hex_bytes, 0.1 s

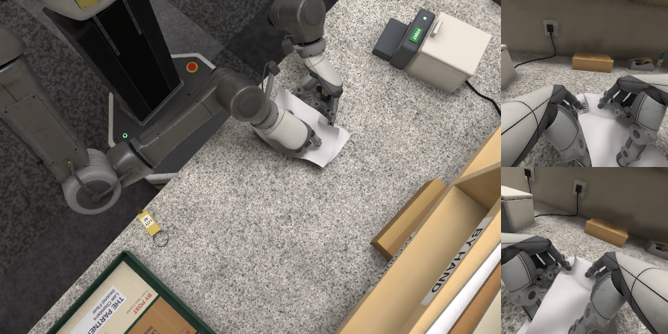R 111 935 308, 20 95 26, 77 1 -63, 66, tips 9 -6 133, 18 104 136, 7 47 80, -11 43 71. L 138 937 348, -30 79 -54, -89 -4 45, 68, tips 9 7 134, 17 -108 136, 7 -47 78, -11 -43 70. Camera 953, -1 97 23, 100 1 0

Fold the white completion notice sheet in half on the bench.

7E58057F78007EB7FF6348008008008017EE8078008008008008008008008008008008008005C6800800800800800800800800800800800800
